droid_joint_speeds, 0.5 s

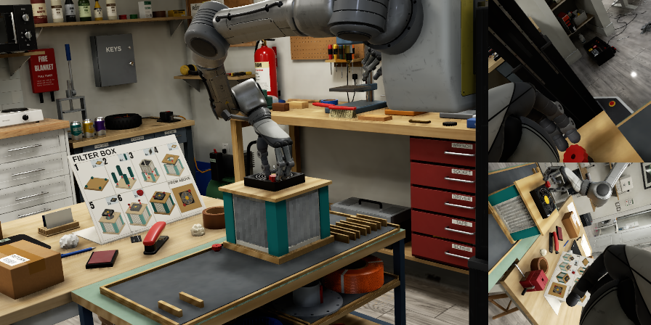R joints 19 68 6 94 104 -77 -87, 625 -522 432, 57 1 -82, 5 100 5, 25, tips 14 22 134, 16 80 135, 7 47 80, -11 43 71. L joints 87 25 -116 67 -43 78 37, 527 49 233, 1 1 -100, 100 -4 0, 33, tips 14 -26 134, 26 -75 136, 6 -75 135, -11 -43 71. Torso joints 892. Base. Camera -637 1192 617, 73 -65 -21, -68 -73 -7

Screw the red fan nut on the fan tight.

[0.00, 0.00, 0.00, -0.01, 0.00, 0.00, -0.01, 0.76, 0.000, 0.000, 0.000, 0.000, 0.000, 0.000, 0.000, 0.000, 0.000, 0.000, 0.000, 0.000, -0.11, 0.53, 0.01, 0.65, 0.34, -1.25, 1.37, 0.68, 0.000, 0.000, 0.000, 0.000, 0.000, 0.000, 0.000, 0.000, 0.000, 0.000, 0.000, 0.000, -0.001, 0.000, 0.000, 0.000]
